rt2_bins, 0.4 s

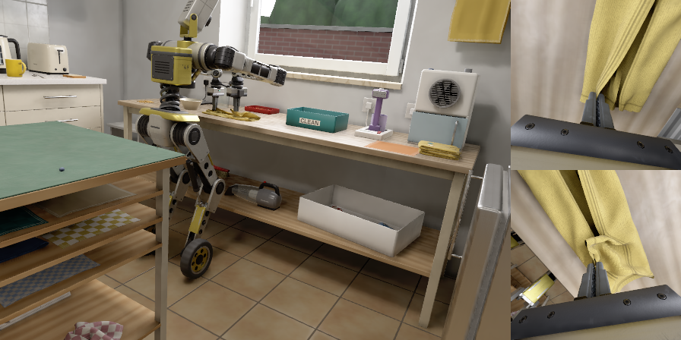R 377 -73 838, 5 0 -100, 95 -30 5, 4. L 452 139 813, 0 0 -100, -100 -1 0, 3. Base. Camera -1413 -1326 1121, 82 50 -28, 54 -84 8

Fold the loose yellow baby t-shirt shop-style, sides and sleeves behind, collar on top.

0 141 127 151 127 128 138 241 133 128 138 128 128 128 246 128 128 128
